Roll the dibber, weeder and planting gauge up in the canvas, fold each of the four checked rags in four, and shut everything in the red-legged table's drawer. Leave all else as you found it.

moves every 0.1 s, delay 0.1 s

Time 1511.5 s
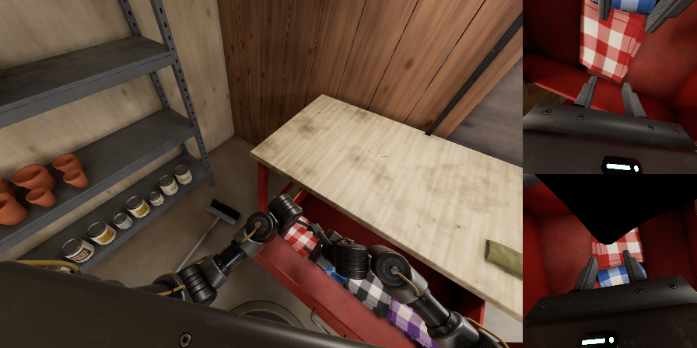C550 R547674317478583552561470574046e613634239 L529674332517596523439529426045e460641273

hold
Le499498507
hold
Le502497508
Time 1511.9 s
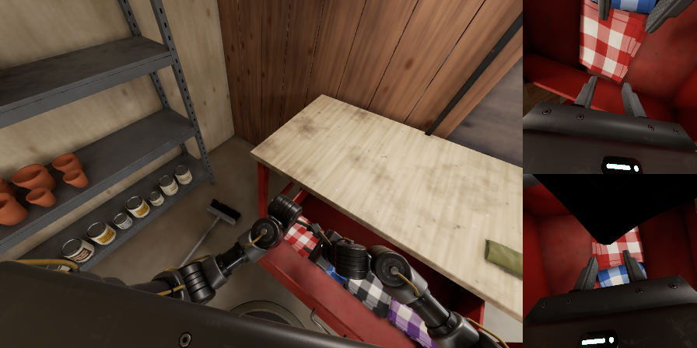C550 R547674317478583551561470574046e613634239 L529674332518596524439529426045e460640275

L499500500500500500500e504497509
R501499500500500500504 L500498501500500500505e505496510
R506489503500501497500 L504488505501501497500e506496507
R511477506501501493500e501491537 L508477510503501494500
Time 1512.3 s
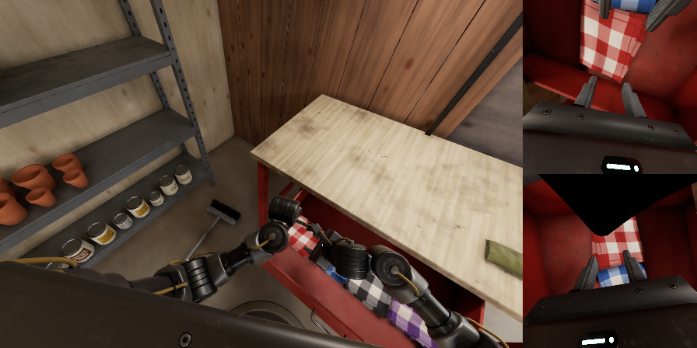C550 R548673317479583551561470573050e613633241 L530672333519595524439531427049e461639278

R510476506501501493500e502486548 L507477510502501494500
R508484504501501495500e502484544 L504484506501501496500
R501486503501501497500e509474552 L502488503500501497500
R500486502500500497500e520453568 L501488502500501497500
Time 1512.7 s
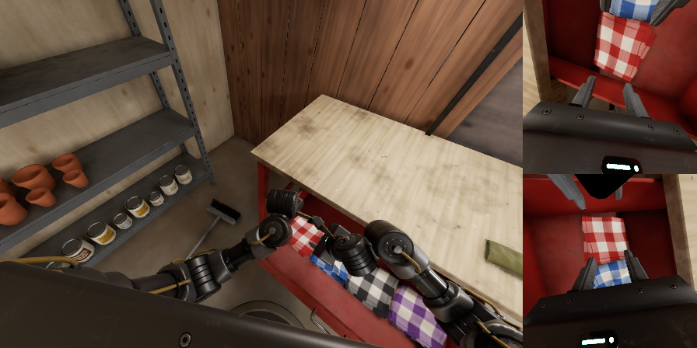C550 R550664319486583554559464572050e615626260 L532665335526593525440536428050e463638279

R506489500499501497500e523436573 L501488503500500497500
R508491499499502497500e514433568 L501490503500500497500
R510491499499502496500e502431565 L502488503501501497500
R509486498499501496500e485422568 L502484502500502497500e503497506
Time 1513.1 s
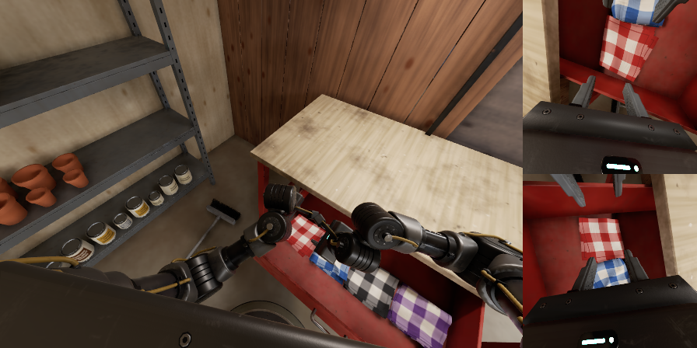C550 R552660318490583554559461571050e620601287 L532660336530592525441539429050e464638279

R511482498499502495500e469415569 L501481503500501496500e503496510
R511480499498502494500e458420558 L501480504500501495500e503495511
R510481500498502494500e458434542 L501481504500501495500e503496508
R509484499499502495500e465453527 L501485502500502496500
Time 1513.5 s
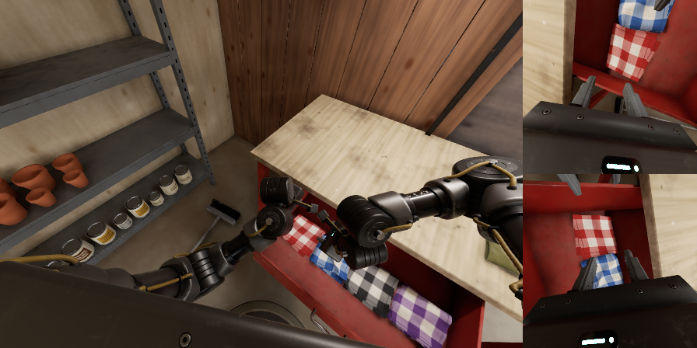C550 R556652318497584554557458570050e607570309 L533652338537590525443543430050e465636283

R507490499e476470514 L502490501
Re489486505
hold
hold
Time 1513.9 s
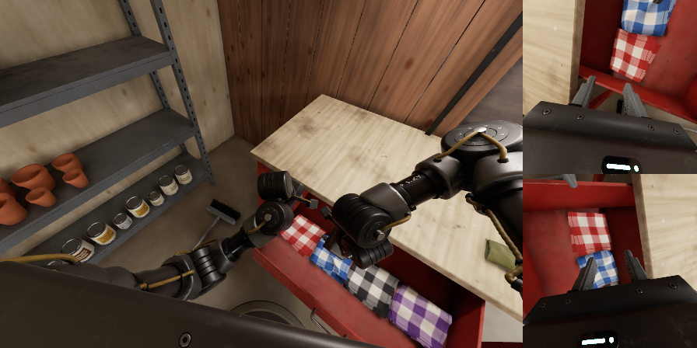C550 R558650318499584554557456569050e601562314 L533649338539589524443544431050e466636284

hold
R504499499499500500500 L498500501501499500500
R510498498498500500505e515491494 L496501502501498501500
R520496497497501500500e528482490 L493502505502498502500
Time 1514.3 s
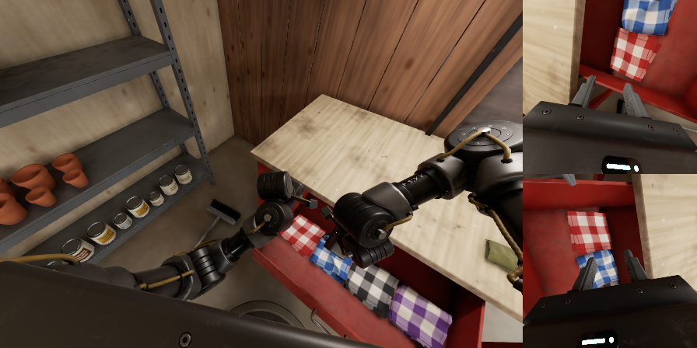C550 R560649318500585552557457570050e604561313 L533649339538589526443544430050e465636284

R528494495495501500511e544481480 L490502508504497502500
R537493493493501500500 L487503510505496502500
R543493491492501500507 L485504511506495503500
R548491491491501500500 L484503513507494504500
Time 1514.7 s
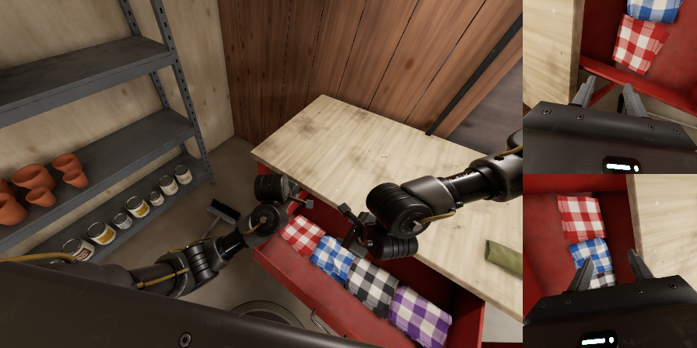C550 R574647315501589545558463572068e626556300 L528651343533588533446547430050e459636287

R549491492491501500506 L483503514507494503500
R549491492491501500500 L482504514507495503500
R549491491491501500506 L482504513506495503500
R550492490492501499500e532487451 L483503513506495503500
